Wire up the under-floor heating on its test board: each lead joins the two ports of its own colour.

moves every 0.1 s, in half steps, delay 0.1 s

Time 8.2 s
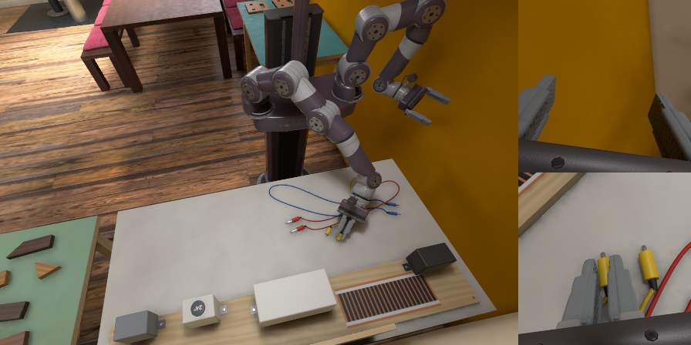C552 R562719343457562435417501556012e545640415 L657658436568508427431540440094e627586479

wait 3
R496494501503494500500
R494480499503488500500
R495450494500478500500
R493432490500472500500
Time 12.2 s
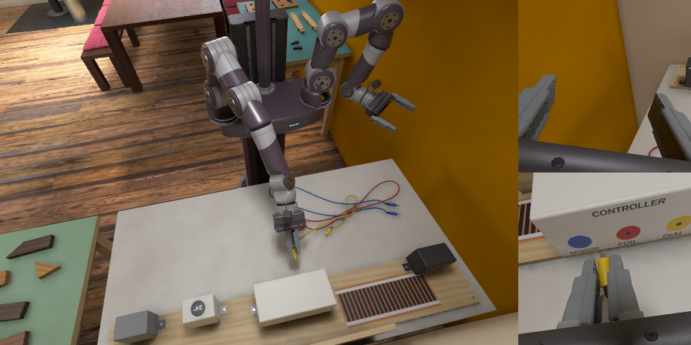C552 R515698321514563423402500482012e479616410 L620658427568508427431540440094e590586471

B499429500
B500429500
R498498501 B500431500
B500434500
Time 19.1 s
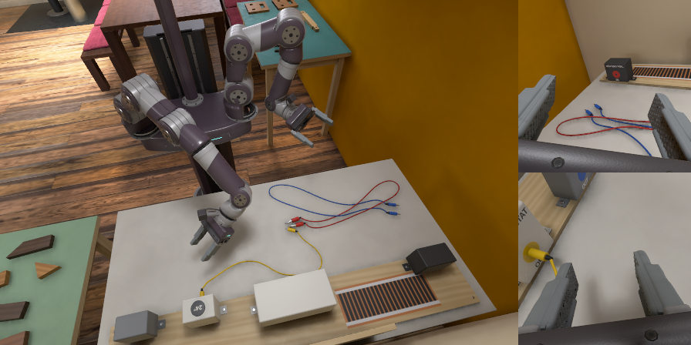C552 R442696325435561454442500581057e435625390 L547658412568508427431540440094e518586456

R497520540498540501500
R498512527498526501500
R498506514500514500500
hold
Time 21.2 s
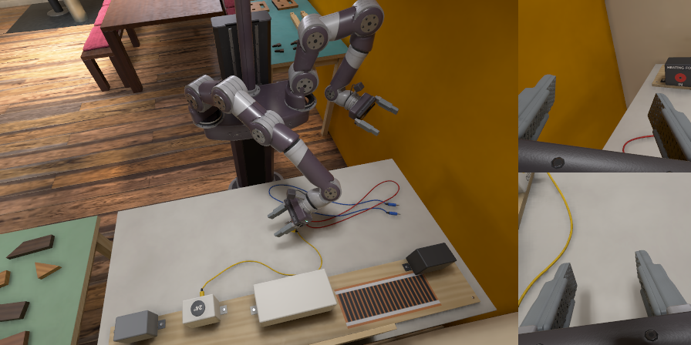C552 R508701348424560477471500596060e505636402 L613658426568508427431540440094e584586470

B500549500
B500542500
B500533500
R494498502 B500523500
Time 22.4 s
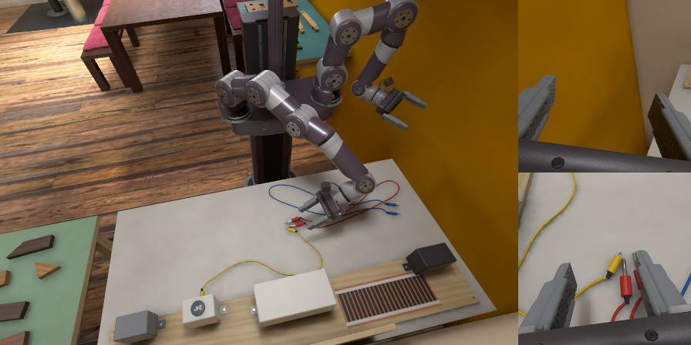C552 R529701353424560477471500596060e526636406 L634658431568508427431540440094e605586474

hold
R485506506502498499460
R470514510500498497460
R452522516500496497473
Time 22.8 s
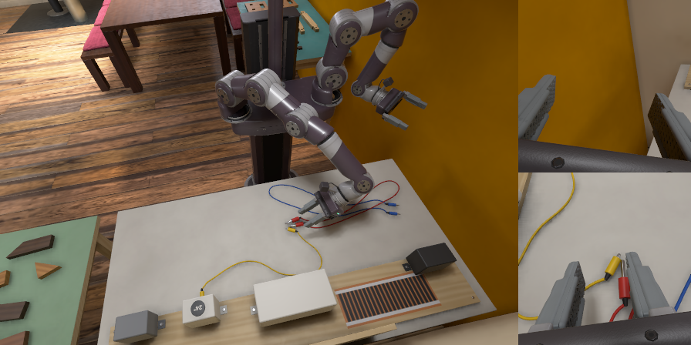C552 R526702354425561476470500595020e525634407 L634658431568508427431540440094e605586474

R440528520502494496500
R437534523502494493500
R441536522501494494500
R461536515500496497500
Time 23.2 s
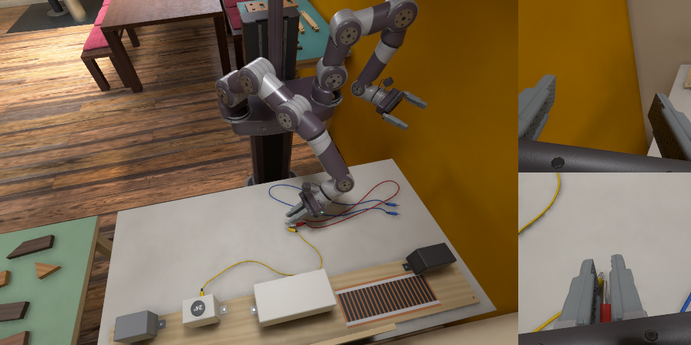C552 R514709358428564473466501594016e518627409 L634658431568508427431540440094e605586474

R479536508
R492534503502500499500
R496528501
R497520502
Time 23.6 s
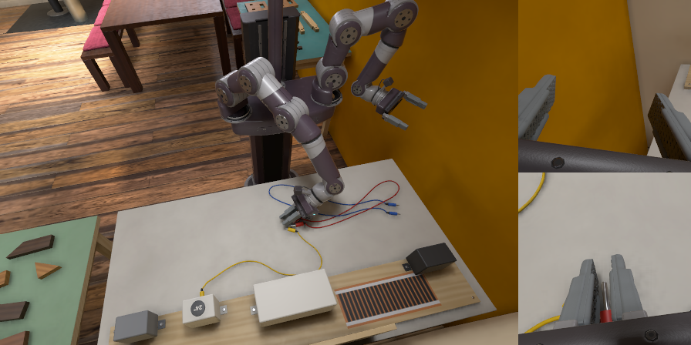C552 R512716359428564473465500594016e518630408 L634658431568508427431540440094e605586474

R498512501
R498506501
hold
hold
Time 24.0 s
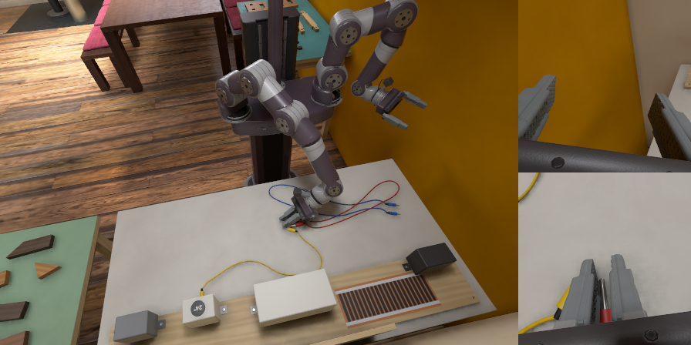C552 R512719359428564473465500594016e518633408 L634658431568508427431540440094e605586474

R498498501500500500484
hold
hold
hold
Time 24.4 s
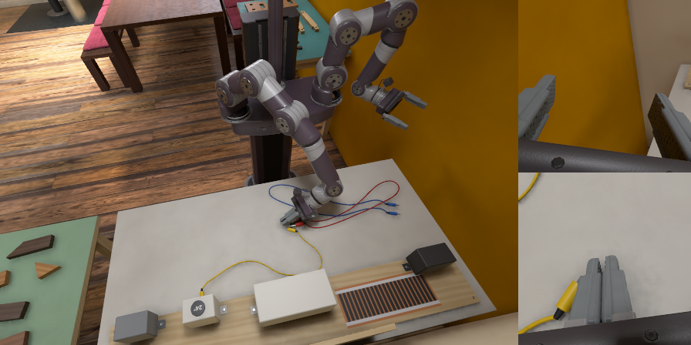C552 R512719359428564473465500594005e518633408 L634658431568508427431540440094e605586474

hold
R492496506500494500500
R486494511500486500500
R479494516499480498500
R476496518500478500500
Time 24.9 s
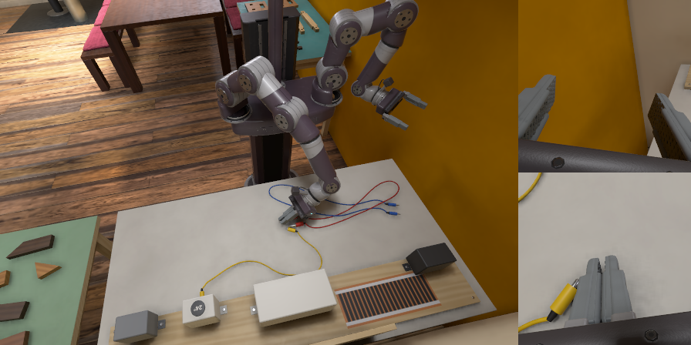C552 R510718360430564468459500591005e517630409 L634658431568508427431540440094e605586474

R478500517500480500500
R484502515500484500519
R490502510
hold
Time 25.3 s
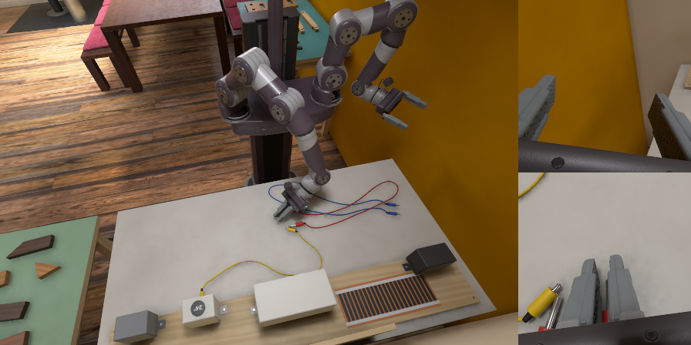C552 R506719363435564459447500585023e515625413 L634658431568508427431540440094e605586474

R497500500500500500500
R497496500500500500503
R498486501
R504474499500502500508
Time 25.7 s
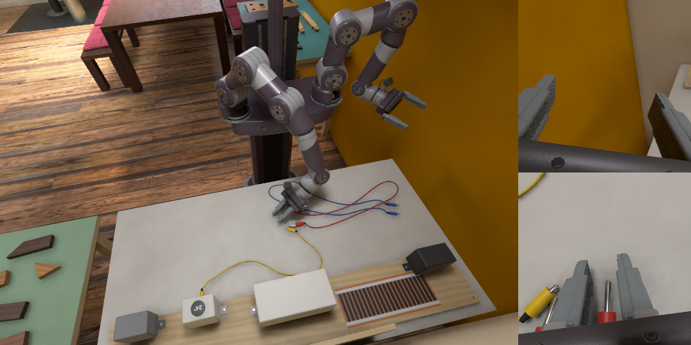C552 R506718363435564459446500584027e514625414 L634658431568508427431540440094e605586474

R523466497500510500500
R545466493500518500508
R564472489500524500500
R575478486500528500509
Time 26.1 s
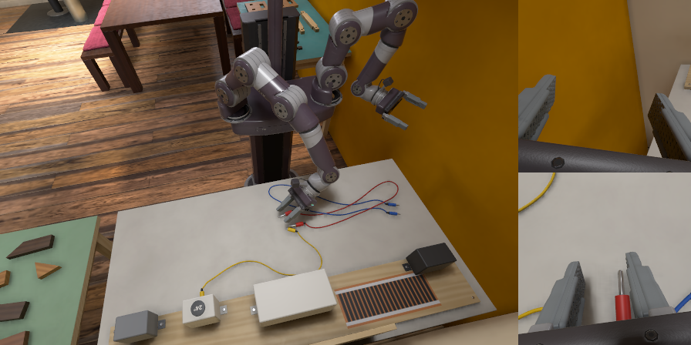C552 R515711362431564467456500590043e519625412 L634658431568508427431540440094e605586474

R578482486500530500500
R573484487500530500504
R560486490500524500500
R544490495499516498500
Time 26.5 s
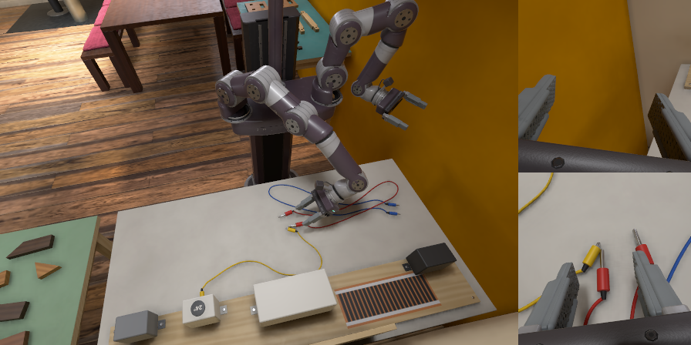C552 R529708359426564481474500597056e525634409 L634658431568508427431540440094e605586474

R520494497499508498500
R504498499
hold
hold
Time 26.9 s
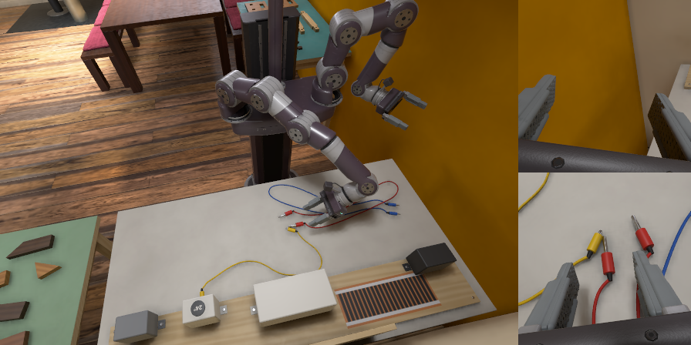C552 R534707359425565485480500598056e528642407 L634658431568508427431540440094e605586474

R490508500498500501495
R482518499500500500483
R472532496500500500500
R468540494500500500497
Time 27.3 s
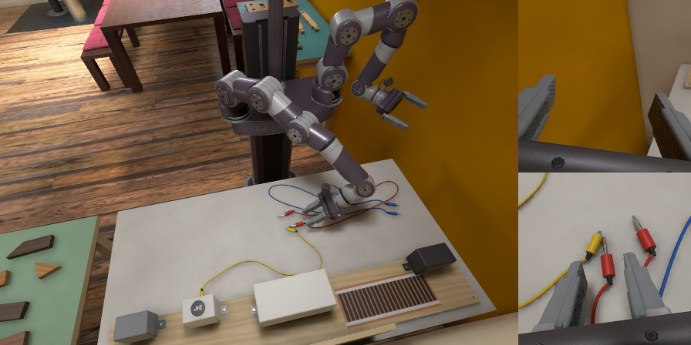C552 R532710358425564485480500598039e528643407 L634658431568508427431540440094e605586474

R472542496
R484536499
R493524500
R496512501
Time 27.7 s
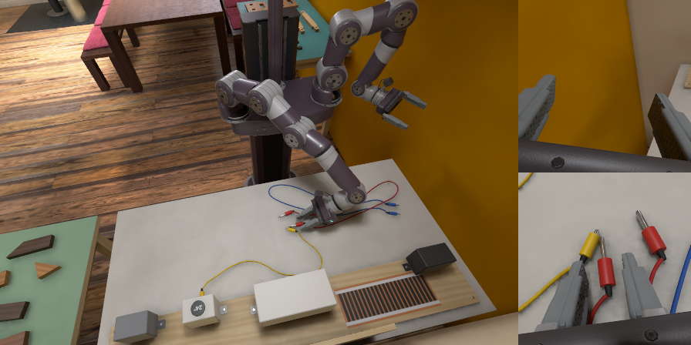C552 R527718357425564485480500598036e526647405 L634658431568508427431540440094e605586474

R498504501
hold
hold
R498502501500500500464
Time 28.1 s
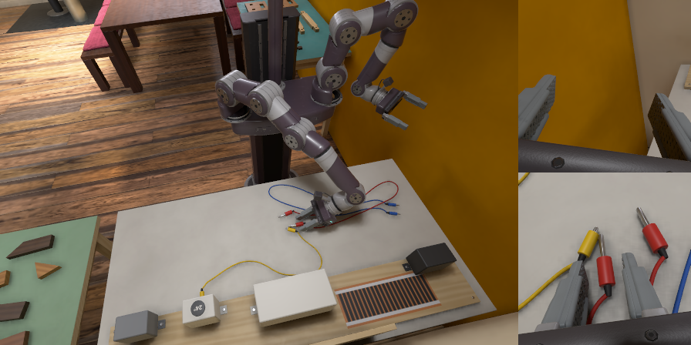C552 R527719357425564484480500598036e525649405 L634658431568508427431540440094e605586474

hold
hold
hold
hold
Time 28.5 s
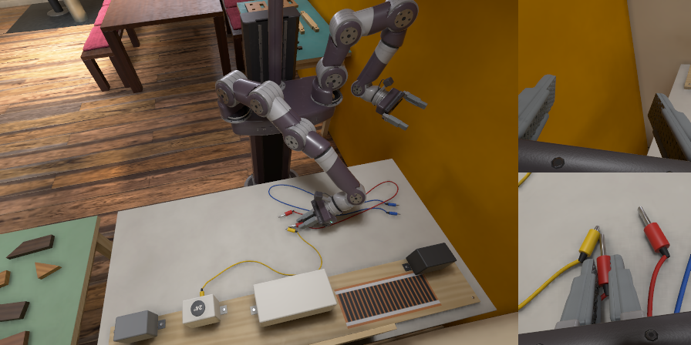C552 R527719357425564484480501598014e526649405 L634658431568508427431540440094e605586474

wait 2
R497492502502494499500 L490498490500504500500
R500480500502486499500 L479498476500510500500
R506458495500476500500 L462498453500520500500
R514442492500468500500 L450498437500528500500
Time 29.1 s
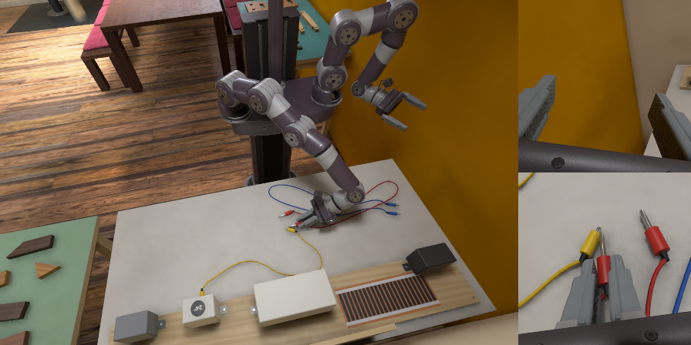C552 R527717357426564479473500596014e526642407 L632658427564508424428540443094e605586471

R525436486500458500500 L441498432500532500500
R537440479500448500500 L439498433500532500500
R551450474500442500500e494448532 L450498447500526500500
R561462471500438500500 L466498468500516500500
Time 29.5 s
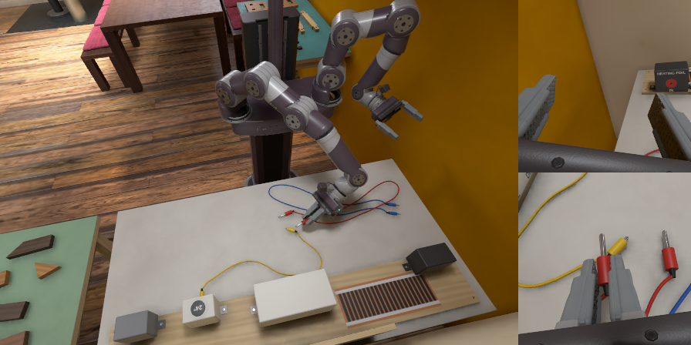C552 R533705353435564459447500585014e525630412 L622658415549508413419540458094e604586463

R567468469500436500500 L482498486499508498500
R571468471500436500500
R574468472499436498500
R572472473499436498500
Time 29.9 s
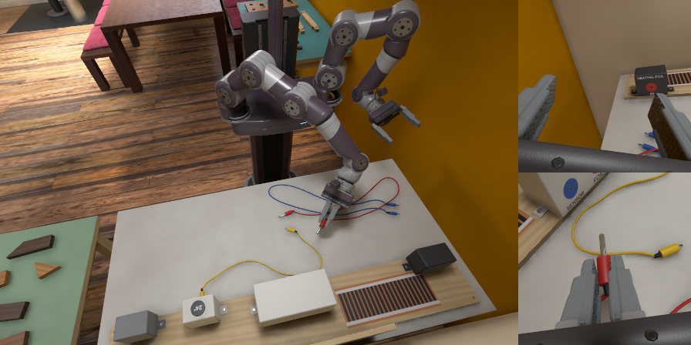C552 R547698347459564435415499553014e524622417 L617658410542508410416541464094e603586460

R571478471502436499500
R571486471502436499500
R565496473500442497500
R556502475500448497500
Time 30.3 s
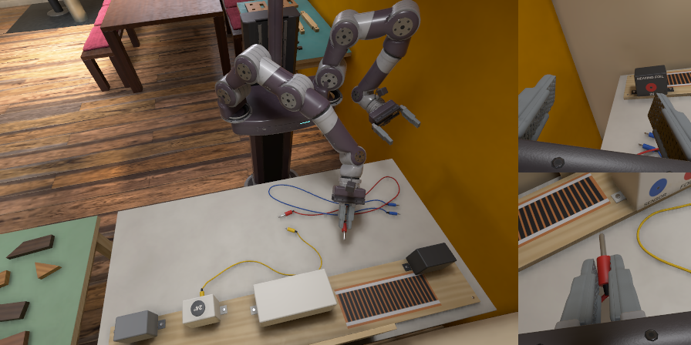C552 R562694341493564424400499509014e521617418 L617658410542508409416541464094e603586460

R540504480499462498500
R523504487499476498500
R509502496500488497500
R502500499
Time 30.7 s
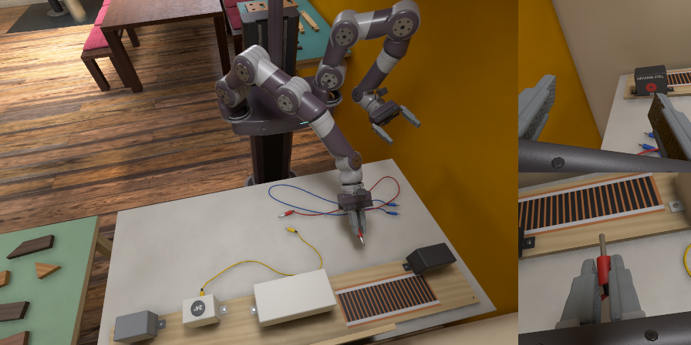C552 R572695336515564424402499480014e519618415 L617658410542508409416541464094e603586460

R497498500500500500500
hold
R498498501
hold
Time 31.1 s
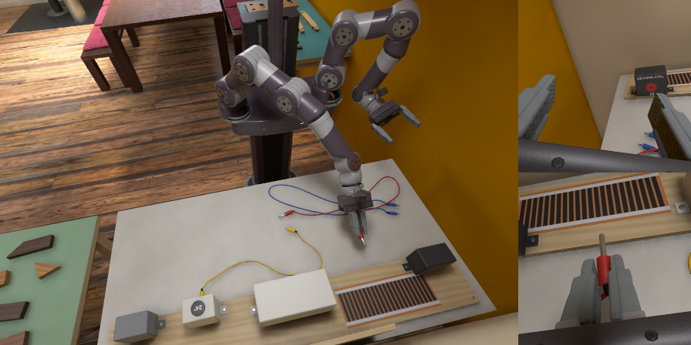C552 R572695336517564425402500478014e519618415 L617658410542508410416541464094e603586460

hold
L497496502
L495494504
hold
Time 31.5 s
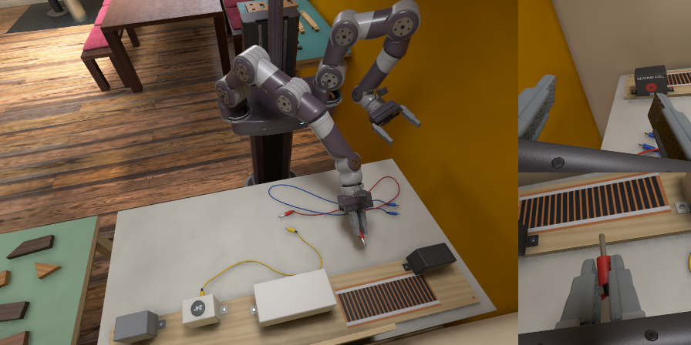C552 R573695336517564425402500478014e519618415 L617658410542508409416541464094e603586460

hold
hold
B500503500
B500513500
B500526499
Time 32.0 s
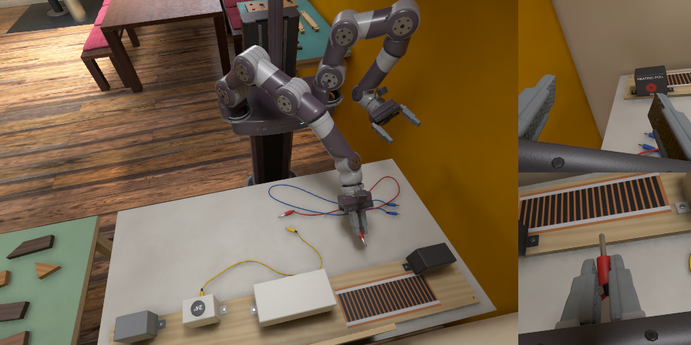C552 R573695336517564425402500478014e519618415 L617658410542508409416541464094e603586460

B500539499
B500550499
B500557499
B500560499
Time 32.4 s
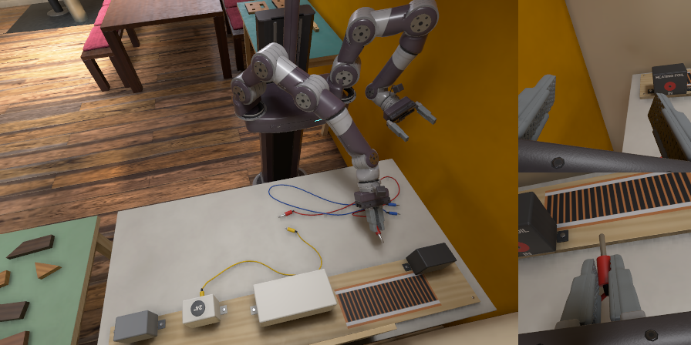C552 R590695340517564425402500479014e534618418 L635658414542508409416541465094e618586463

B500558499
B500554498
L493496500500500500500 B499547498
B499536499
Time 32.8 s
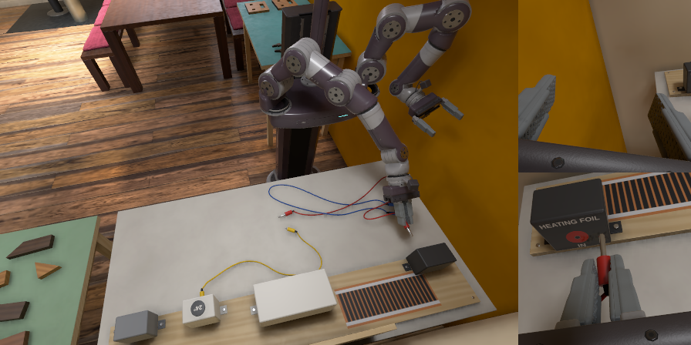C552 R613695344516564425402500479014e557618423 L659658418541508409415540465094e642586468

B500522500
B500509500
hold
hold
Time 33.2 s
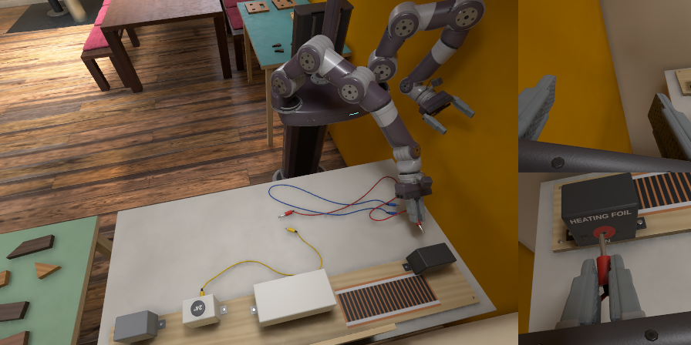C552 R621695346516564425402500479014e568618425 L666658420541508409415540465094e652586470

hold
hold
hold
hold
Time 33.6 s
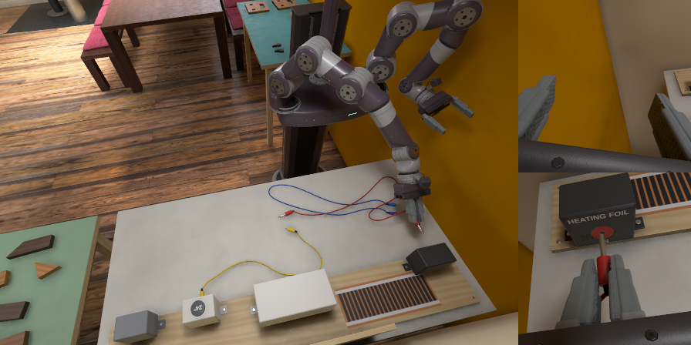C552 R621695346516564425402500479014e568618425 L666658420541508409415540465094e652586470

hold
R498506497
R501518492
R504534485
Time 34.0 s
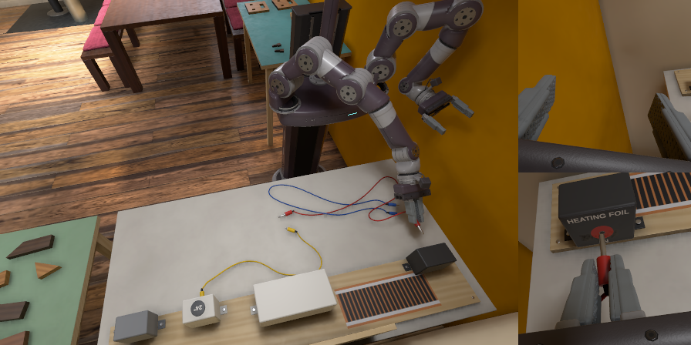C552 R621696346516564425402500479014e568618425 L666658420541508409415540465094e652586470

R504544479
R505546476499498498500 L498498501
R505542476
R504528479
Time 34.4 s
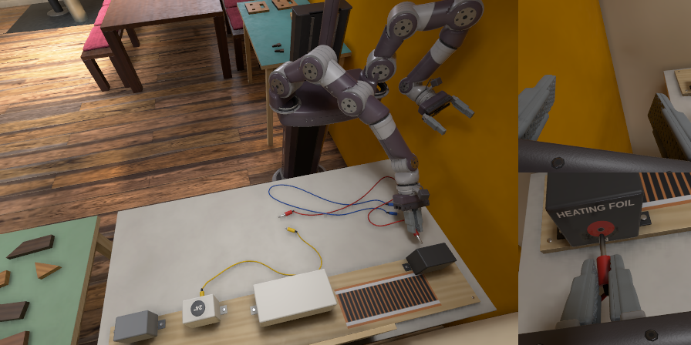C552 R622705341516564425402500479014e570627422 L666658420541508409415540465094e652586470

R502514483
R502506486
R502500486
R502496489
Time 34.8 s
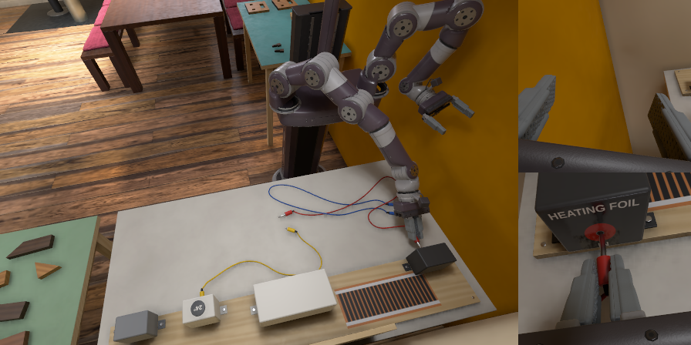C552 R623709337516564425402500479014e571633419 L666658420541508409415540465094e652586470

R500496490
hold
hold
hold
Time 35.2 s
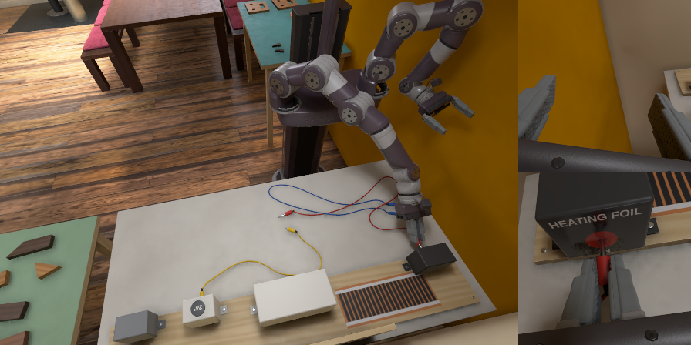C552 R623709335517564425402500478014e571634418 L666658420541508409415540465094e652586470

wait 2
R500496493
R502496483
R503496478497500500500
R502494473
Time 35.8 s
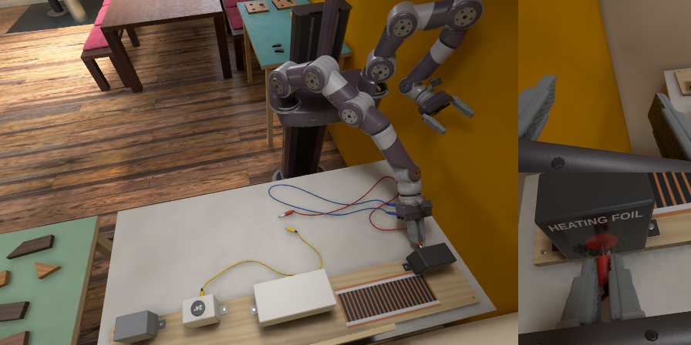C552 R624709334516564425402500479014e571634417 L666658420541508409415540465094e652586470

R503494475496500498500
R504494469
R506494465
R507494460493500498500
